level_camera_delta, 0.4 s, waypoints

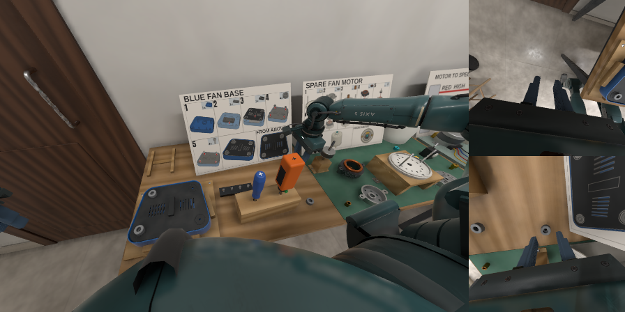R 257 444 425, 0 100 0, -28 0 96, 37. L -502 356 134, -1 100 -1, 98 1 21, 27. Base. Head -19 46. Camera 500, 0 72 70, 100 0 0

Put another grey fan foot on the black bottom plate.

R499540497 L500500500 B500500500 E501500
